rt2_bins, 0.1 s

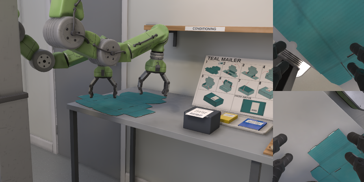R 493 -248 930, -1 9 -100, -64 77 8, 94, tips 18 -57 147, 18 53 147, -18 53 147, -18 -53 147. L 478 40 872, -1 0 -100, 64 -77 0, 100, tips 18 57 147, 18 -59 147, -18 -59 147, -18 59 147. Base. Camera -557 -908 1211, 79 57 -22, 58 -81 2

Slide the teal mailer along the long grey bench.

0 145 132 125 132 128 152 95 128 130 128 128 125 126 128 125 126 128 131 126 140 128 126 129 128 151 103 128 126 127 128 127 128 128 127 128 128 129 128 128 128 128
